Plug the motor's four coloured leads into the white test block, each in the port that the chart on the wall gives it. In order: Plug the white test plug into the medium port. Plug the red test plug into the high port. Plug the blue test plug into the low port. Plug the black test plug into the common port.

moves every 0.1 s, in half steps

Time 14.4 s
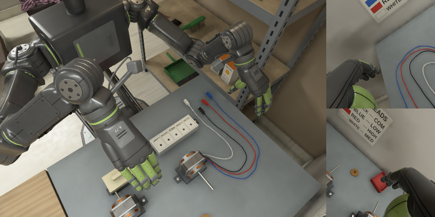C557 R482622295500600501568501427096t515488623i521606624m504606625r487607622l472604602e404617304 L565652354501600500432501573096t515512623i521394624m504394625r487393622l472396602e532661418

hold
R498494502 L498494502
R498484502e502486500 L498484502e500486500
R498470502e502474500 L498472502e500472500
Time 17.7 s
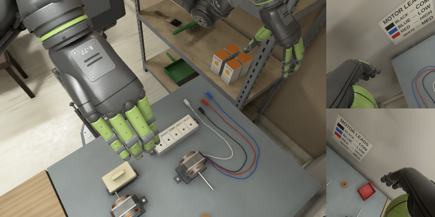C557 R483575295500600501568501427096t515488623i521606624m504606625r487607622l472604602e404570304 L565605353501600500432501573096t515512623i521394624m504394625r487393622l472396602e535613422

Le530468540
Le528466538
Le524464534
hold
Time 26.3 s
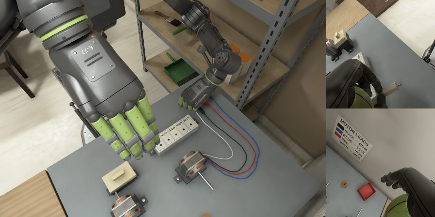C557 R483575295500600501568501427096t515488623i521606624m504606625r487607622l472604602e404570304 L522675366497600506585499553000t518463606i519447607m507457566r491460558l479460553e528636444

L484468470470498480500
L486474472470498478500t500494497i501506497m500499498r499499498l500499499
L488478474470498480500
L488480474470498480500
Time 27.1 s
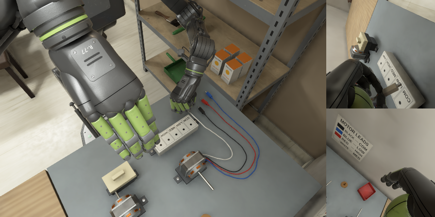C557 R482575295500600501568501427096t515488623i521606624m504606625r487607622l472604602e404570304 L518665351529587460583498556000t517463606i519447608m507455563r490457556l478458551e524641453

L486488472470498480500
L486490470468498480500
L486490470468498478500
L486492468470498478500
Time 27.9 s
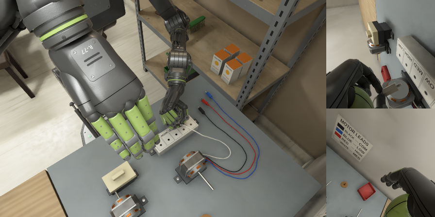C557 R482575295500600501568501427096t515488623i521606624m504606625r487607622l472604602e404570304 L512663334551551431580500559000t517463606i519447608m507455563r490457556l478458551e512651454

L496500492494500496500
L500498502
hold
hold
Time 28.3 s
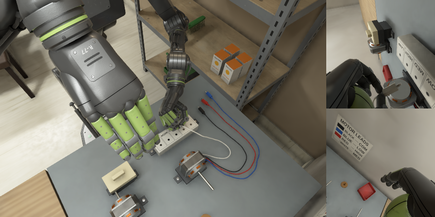C557 R482575295500600501568501427096t515488623i521606624m504606625r487607622l472604602e404570304 L512663334551550430581499559000t517463606i519447608m507455563r490457556l478458551e511652454

hold
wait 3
L498508502488500494500
L496516502476500488500
L492518504472500484500
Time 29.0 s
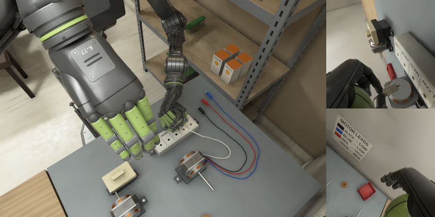C557 R482575295500600501568501427096t515488623i521606624m504606625r487607622l472604602e404570304 L512665334554539425581502559000t517463606i519447608m507455563r490457556l478458551e508653457

L492516506472500484500
L494520504478500488500
L498524504486500494500
L498518502492500496500
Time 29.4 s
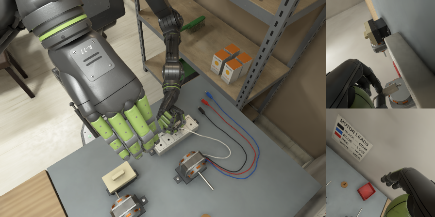C557 R482575295500600501568501427096t515488623i521606624m504606625r487607622l472604602e404570304 L511669334556524421581504559000t517463606i519447608m507455563r490457556l478458551e505655461

L498512502498500500500
L496506504506500504500
L496504508510500508500
L494504508514502510500
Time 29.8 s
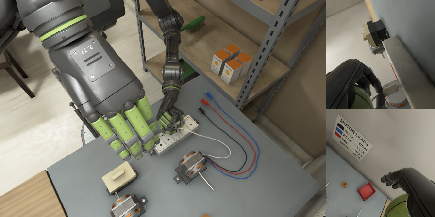C557 R482575295500600501568501427096t515488623i521606624m504606625r487607622l472604602e404570304 L511671335555529422581504559000t517463606i519447608m507455563r490457556l478458551e505655461

L496506508514502510500
L498504506510500506500
L498504506
L498504504502500502500
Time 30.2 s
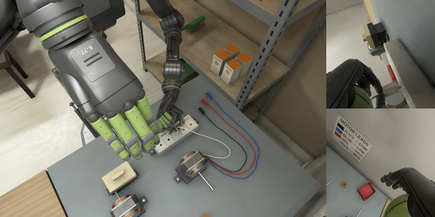C557 R482575295500600501568501427096t515488623i521606624m504606625r487607622l472604602e404570304 L510671335554536423581504559000t516464606i519447608m507455563r490457556l478458551e506654461

hold
hold
L500510502
L502518502
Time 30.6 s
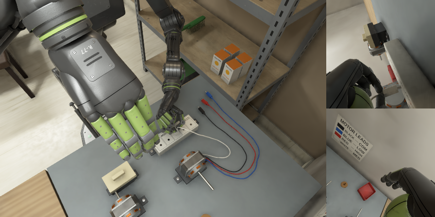C557 R482575295500600501568501427096t515488623i521606624m504606625r487607622l472604602e404570304 L510671335553535423581505559000t516463606i519447608m507455563r490457556l478458551e507654461

L500524504
L500526506
L500530508
L502534510
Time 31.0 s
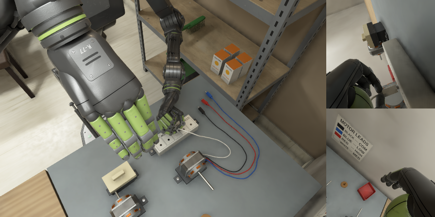C557 R482575295500600501568501427096t515488623i521606624m504606625r487607622l472604602e404570304 L510673335553535423581505558000t516463606i519447608m507455563r490457556l478458551e507654460

L500534510
hold
hold
L500516506
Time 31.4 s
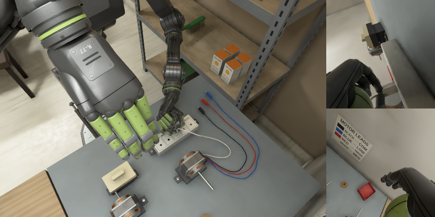C557 R482575295500600501568501427096t515488623i521606624m504606625r487607622l472604602e404570304 L510673335553535423581505558000t516463606i519447608m507455563r490457556l478458551e507654461

L498506504
L498498504
L498492504
L498492502
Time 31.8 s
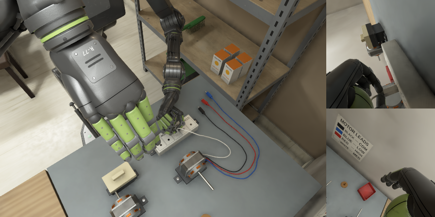C557 R483576295500600501568501427096t515488623i521606624m504606625r487607622l472604602e404570304 L510673335553537424581504559000t517463606i519447608m507455563r490457556l478458551e507654461

hold
L498494502
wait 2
L498494504t501497498i501502498m500500502r500501502l500501501
L496492508t500503500i499494499m500501503r500502506l501502505e492506504
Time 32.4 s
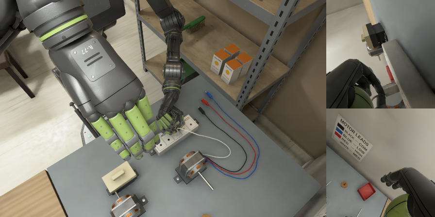C557 R483575295500600501568501427096t515488623i521606624m504606625r487607622l472604602e404570304 L510672335553536424581504559000t517464606i519447608m507455563r490457556l478458551e507654461

L492486524t500507501i499488500m500501509r500501506l501501506e490504520
L494480542504500502500t499508502i498488501m500500507r500501507l501502507
L508478554514498508500t500505500m500500507r500501505
L524480558526494514500
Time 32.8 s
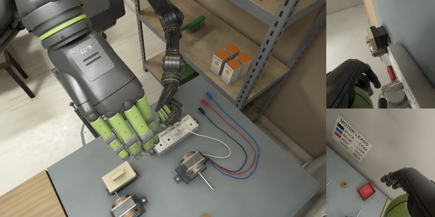C557 R482575295500600501568501427096t515488623i521606624m504606625r487607622l472604602e404570304 L510669343553541426581504559010t517471607i517435608m507456572r490459565l479461559e507653467

L532484550530494516500
L534488540532494518500
L534492534532494520500
L532494530532494520500
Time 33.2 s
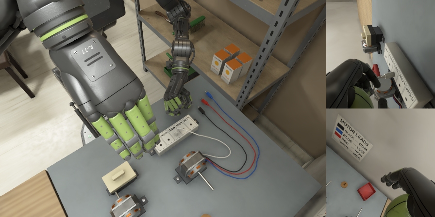C557 R483575295500600501568501427096t515488623i521606624m504606625r487607622l472604602e404570304 L517667353549564440577500563011t518471606i517434608m507456574r490460566l479461559e515648469

L532496528532496518500
L532498526534496518500e534478476
L532498526534494518500
L530500524532494518500
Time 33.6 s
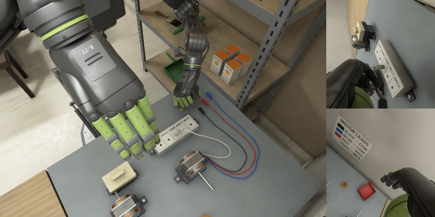C557 R483575295500600501568501427096t515488623i521606624m504606625r487607622l472604602e404570304 L524668359541582460575494566011t518471606i517434608m507456574r490460566l479461559e523642464

L532500524532494518500
L532502526532494518500
L532504526532494518500
L534508528532496518500
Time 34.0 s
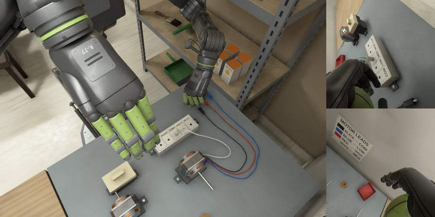C557 R483575295500600501568501427096t515488623i521606624m504606625r487607622l472604602e404570304 L531669365530594483573488567011t518471606i517434608m507456574r490460566l479461559e528637459

L536510528532496518500
L540514530532494518500
L546520536530494516500
L552528542524496514500
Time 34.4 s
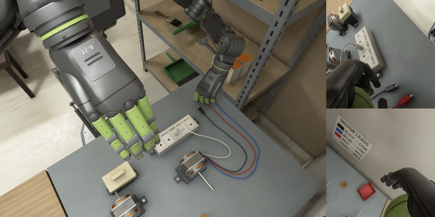C557 R483575295500600501568501427096t515488623i521606624m504606625r487607622l472604602e404570304 L540673373518598507573482566011t518471606i517434608m507456574r490460566l479461559e532633454

L546538538
L534538530504500502500
L518524518
hold
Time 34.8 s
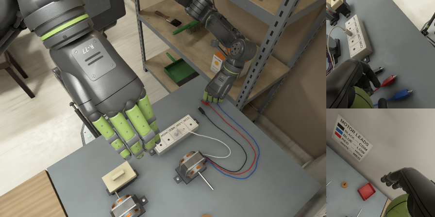C557 R483575295500600501568501427096t515488623i521606624m504606625r487607622l472604602e404570304 L548680379514598513573481566011t518471606i517434608m507456574r490460566l479461559e532633454

hold
hold
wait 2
L498498500
hold
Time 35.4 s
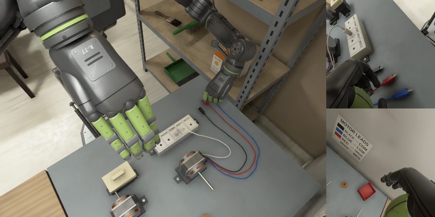C557 R483575295500600501568501427096t515488623i521606624m504606625r487607622l472604602e404570304 L548680379514598513573481566011t518471606i517434608m507456574r490460566l479461559e532633454

hold
L498498500
hold
L494498502
L480502514500498500500
L466508524
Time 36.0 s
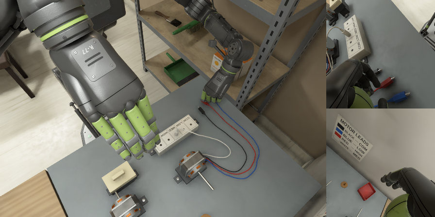C557 R483575295500600501568501427096t515488623i521606624m504606625r487607622l472604602e404570304 L545681380514598513572481566011t518471606i517434608m507456574r490460566l479461559e532633456

L464516526500498500500
L468520522500498500500
L480520514
L492518504
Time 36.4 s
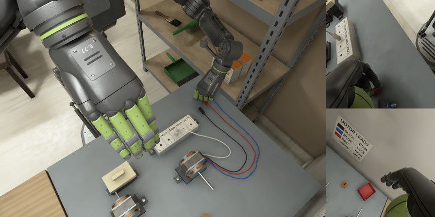C557 R483575295500600501568501427096t515488623i521606624m504606625r487607622l472604602e404570304 L540685384514598513572481567011t518471606i517434608m507456574r490460566l479461559e530635462

L508512488
L520502476
L524496472
L520498476
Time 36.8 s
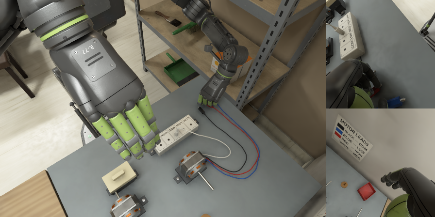C557 R483575295500600501568501427096t515488623i521606624m504606625r487607622l472604602e404570304 L544686379514598513572481567011t518471606i517434608m507456574r490460566l479461559e530635457

L504498484500500506500
L490498488498498514500
L484498490498498518500
L486498490500498518500
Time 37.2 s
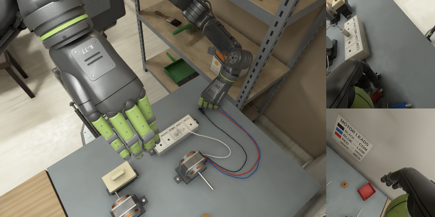C557 R483575295500600501568501427096t515488623i521606624m504606625r487607622l472604602e404570304 L542687376503599513573489568011t518471606i517434608m507456574r490460566l479461559e530636452

L500500484500500516500
L518502476500500514500
L526506470500498516500
L528510472500498516500
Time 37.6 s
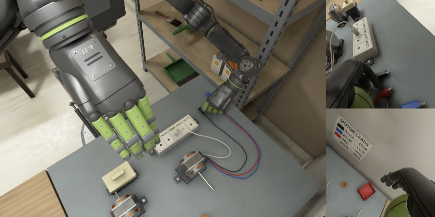C557 R483575295500600501568501427096t515488623i521606624m504606625r487607622l472604602e404570304 L546688371491599513573498568011t518471606i517434608m507456574r490460566l479461559e530634442

L518512480
L508512490
L502506498500500500500
L500500502
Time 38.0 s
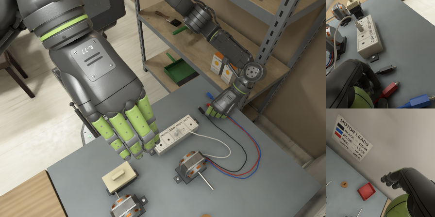C557 R482575295500600501568501427096t515488623i521606624m504606625r487607622l472604602e404570304 L548690368488598513573500568011t518471606i517434608m507456574r490460566l479461559e530632435

hold
hold
Li500501500
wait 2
L500500504
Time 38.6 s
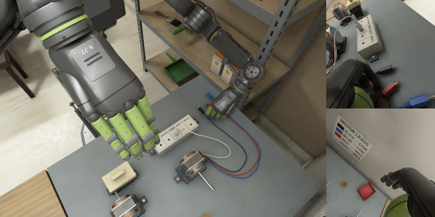C557 R483575295500600501568501427096t515488623i521606624m504606625r487607622l472604602e404570304 L548690368488598513573500568011t518471606i517435608m507456574r490460566l479461559e530632435

hold
Lt499501501
hold
hold
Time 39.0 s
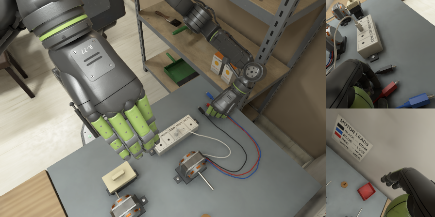C557 R482575295500600501568501427096t515488623i521606624m504606625r487607622l472604602e404570304 L548690369488598513573500568010t517471606i517435608m507456574r490460566l479461559e530632435

hold
Lt500496500i501505500
hold
Lt500496500i500505500
Li500505500
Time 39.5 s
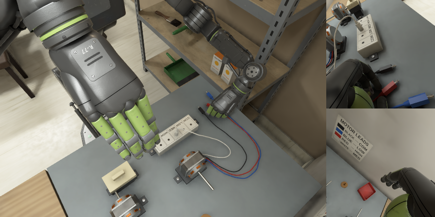C557 R483575295500600501568501427096t515488623i521606624m504606625r487607622l472604602e404570304 L548690369488598513573500568005t518468606i518440608m507456574r490460566l479461559e530632435

Lt500498500i500505500
Lt500498500i501505500
Lt500497500i501505500
Lt500497500i501505500
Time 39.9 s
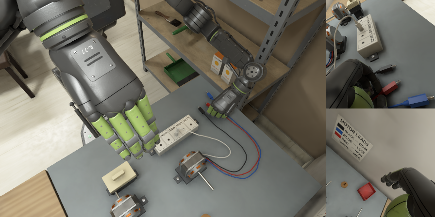C557 R483575295500600501568501427096t515488623i521606624m504606625r487607622l472604602e404570304 L548690369488598513573500568000t518465606i519446608m507456574r490460566l479461559e530632435

Lt500501500i500501500
Lt500497499i500503498m500500499r500500499l500500499
Lt501494497i501506496m500500497r500500497l500500497
Lt501493497l501500497
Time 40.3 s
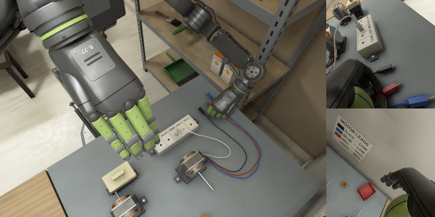C557 R483575295500600501568501427096t515488623i521606624m504606625r487607622l472604602e404570304 L548690369488598513573500568000t518464606i519447607m507456573r490460564l479461558e530632435

L498492500t501495498i501505498m500500497r500500497l501499497
L496478500i500504498m500500497r500500497l501499497
L490462498t500498499i500502499m500500497
L476448494t500497499m500500497r500499497l500499498
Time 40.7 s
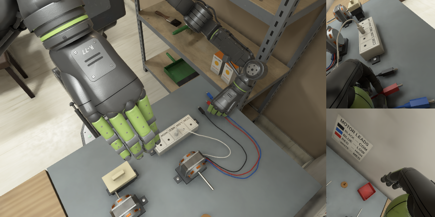C557 R483575295500600501568501427096t515488623i521606624m504606625r487607622l472604602e404570304 L547687368488598513573500568000t518464606i519447608m507456569r490460561l479460554e530632436

L460438488498500498500m500500497
L444436480494498494500
L434442476490498488500i501503498r500499500
L438454476484496480500
